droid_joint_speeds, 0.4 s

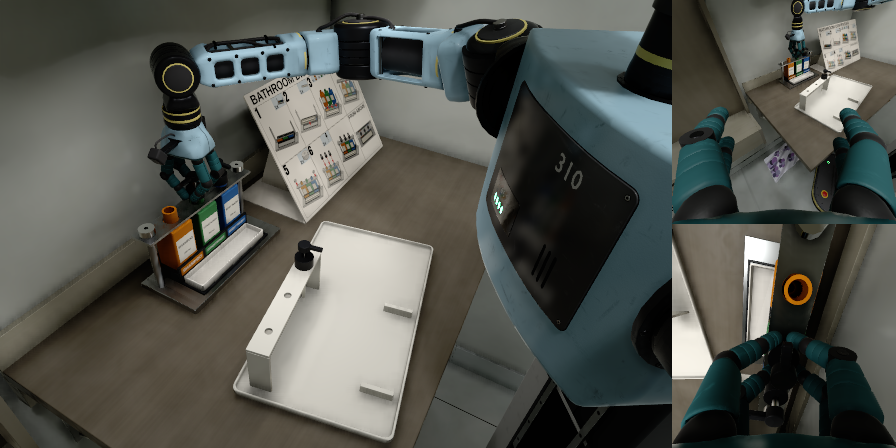R joints 68 60 -71 81 79 -88 41, 520 -383 1019, 0 0 -100, 93 -37 0, 3, tips 20 -9 130, 19 10 130, -19 10 130, -19 -11 130. L joints -28 33 51 130 -63 91 -149, 326 283 1178, 37 -85 -37, -93 -37 -8, 112, tips 19 66 131, 19 -66 131, -19 -66 131, -19 66 131. Torso joints 820. Base. Camera 337 321 1506, -9 -77 -63, -100 7 5

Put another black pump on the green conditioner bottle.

[-0.08, -0.02, 0.11, -0.01, -0.04, -0.02, 1.89, 1.00, 0.000, 0.000, 0.000, 0.000, 0.000, 0.000, 0.000, 0.000, 0.000, 0.000, 0.000, 0.000, 0.00, 0.00, 0.00, 0.00, 0.00, 0.00, -0.01, 0.00, 0.000, 0.000, 0.000, 0.000, 0.000, 0.000, 0.000, 0.000, 0.000, 0.000, 0.000, 0.000, 0.002, 0.000, 0.000, 0.000]
